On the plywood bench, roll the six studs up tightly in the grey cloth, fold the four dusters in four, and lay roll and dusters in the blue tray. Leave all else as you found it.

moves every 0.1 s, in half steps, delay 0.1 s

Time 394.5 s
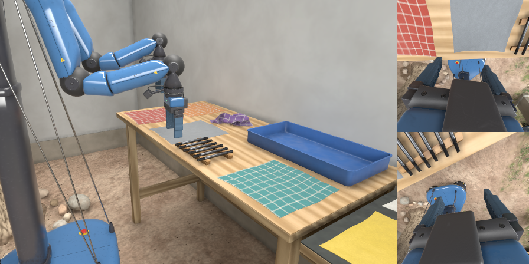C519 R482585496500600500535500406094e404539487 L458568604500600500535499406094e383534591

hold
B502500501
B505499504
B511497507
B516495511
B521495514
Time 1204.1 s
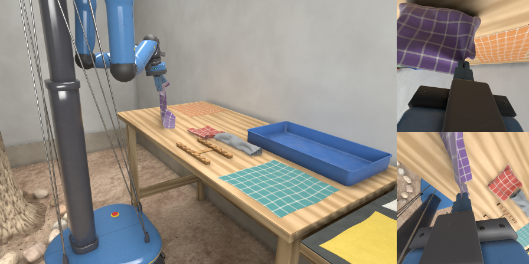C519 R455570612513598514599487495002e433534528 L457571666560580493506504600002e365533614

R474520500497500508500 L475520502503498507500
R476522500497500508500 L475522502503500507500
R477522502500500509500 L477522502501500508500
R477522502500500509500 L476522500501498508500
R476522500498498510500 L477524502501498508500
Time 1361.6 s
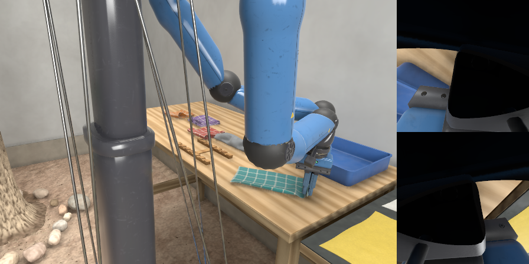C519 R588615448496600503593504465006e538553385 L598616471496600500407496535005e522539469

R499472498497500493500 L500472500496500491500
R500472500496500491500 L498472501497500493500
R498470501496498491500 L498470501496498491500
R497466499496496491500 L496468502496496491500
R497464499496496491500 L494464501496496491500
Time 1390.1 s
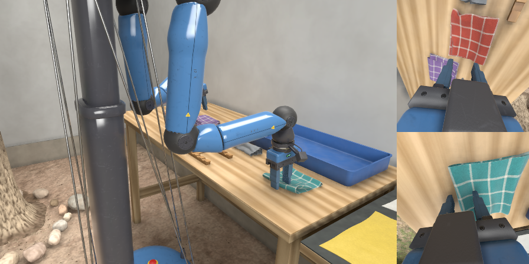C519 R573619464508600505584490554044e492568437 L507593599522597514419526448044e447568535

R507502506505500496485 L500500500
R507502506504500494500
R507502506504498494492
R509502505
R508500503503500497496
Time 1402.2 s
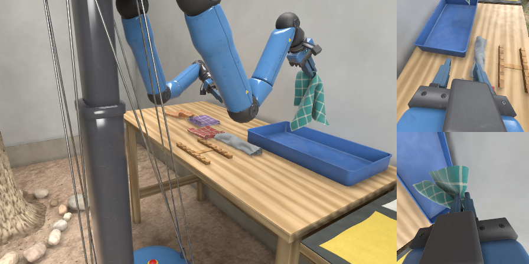C519 R608535527558572538561431539010e537555471 L539574588560554441423519438053e462562558

R455498526 L521490482487502495500
R457498526 L519490483487502495500
R458498525 L517490484489504496500
R460498524 L518490486489504496500
R464500522 L518492486490502498500
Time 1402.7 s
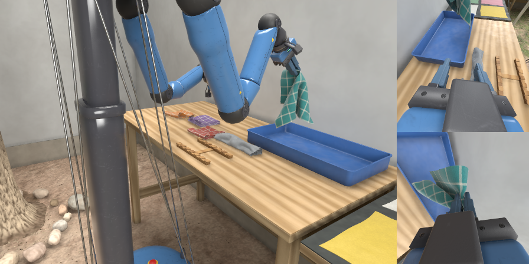C519 R596535534559571538560430538010e531557475 L545571584561543433422515439056e464561559

R468500521 L516492486490502498503
R469498518 L514494487492502497500
R472498517 L512494488492502497500
R478500514 L509494492493502499500
R481500511 L508494492495502498500
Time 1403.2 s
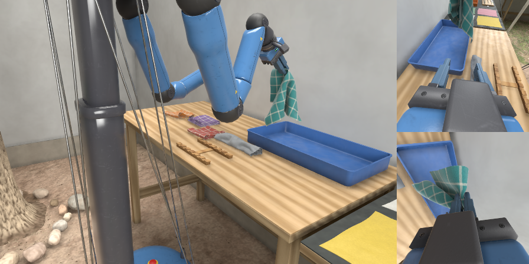C519 R587534540559571538560430538010e526557477 L549569580560536428421512440056e466561560

R488500507
R496500502
L500500500
hold
hold
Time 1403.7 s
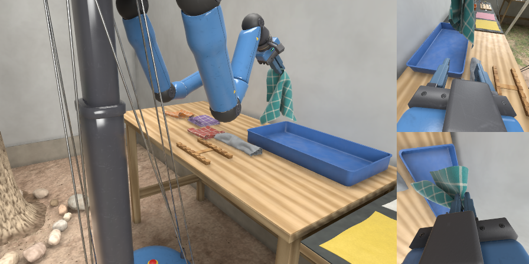C519 R584535541559571538560430538010e525557478 L550568579560533427421511440059e467560560

hold
hold
hold
hold
hold
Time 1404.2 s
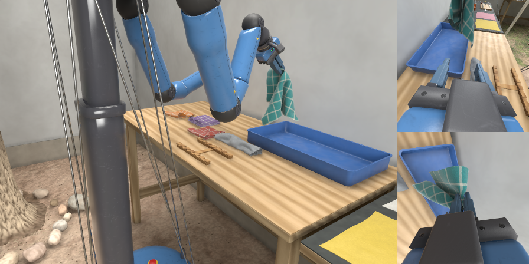C519 R584535541559571538560430538010e525557478 L550568579560533427421511440059e467560560

hold
hold
hold
hold
hold
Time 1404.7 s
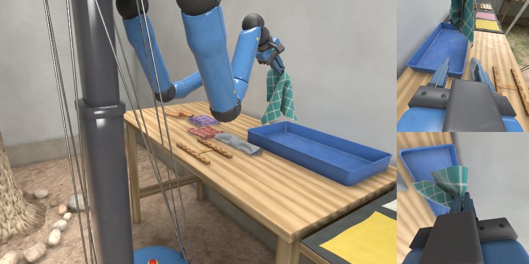C519 R584535541559571538560430538010e525557478 L551568579560533427421511440059e467560560

hold
hold
hold
hold
hold
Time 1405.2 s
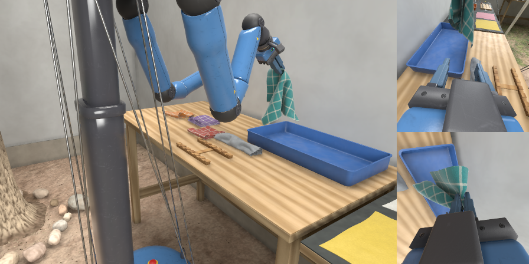C519 R584535541559571538560430538010e525557478 L550568579560533427421511440059e467560560

hold
L504498494497500499500
L510498489495500498495
L515500485490502498500
L516500482489502496491
L520498480489502494500
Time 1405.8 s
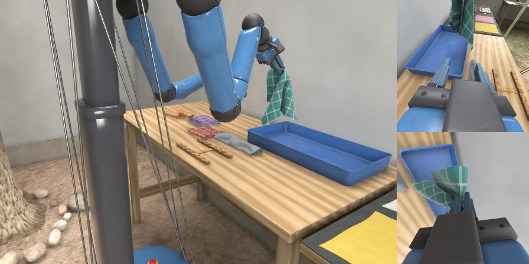C519 R584535541559571538560430538010e525557478 L553568577560530425420509440054e467560559

L523498477486504493495
L524498474484504494500
L526498474484504494495
L527498473484504494500
L527498473482502495495
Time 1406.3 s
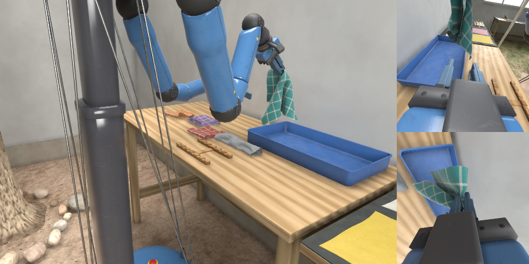C519 R584535541559571538560430538010e525557478 L559568571558516420419506442040e470560559

L527498473482502493500
L526498474483504492496
L526498474486504493500
L524498476487502495497
L521498478487502495500
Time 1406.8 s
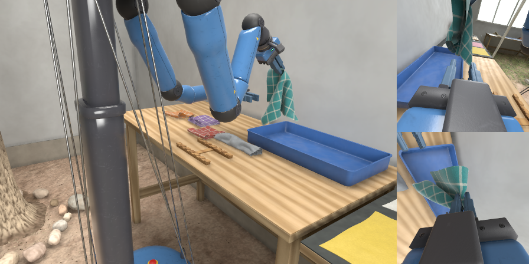C519 R584535541559571538560430538010e525557478 L566568564556500417417502444031e475558559

L518498481489502494500
L513498485491502495500
L510498489493502499500
L506500493496500500500
L501500497499500498497
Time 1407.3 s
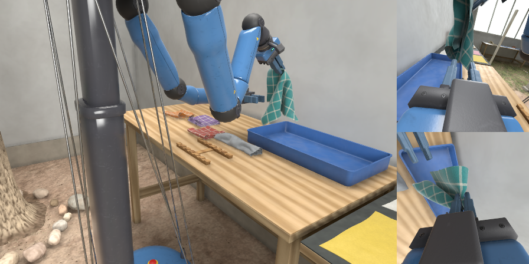C519 R584535541559571538560430538010e525557478 L571567559554488417416500446028e479556559

L497500499500500500500
hold
L500500500
hold
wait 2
L504498494
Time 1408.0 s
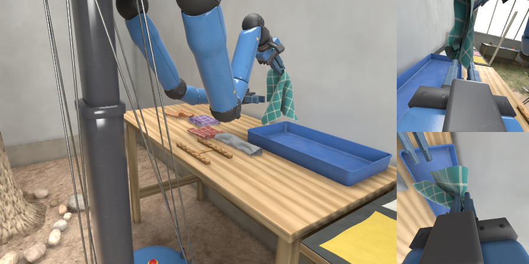C519 R584535541559571538560430538010e525557478 L571567558554488417416500446025e479556559

L507498486
L512498482
L514496481
L515496478
L516498476
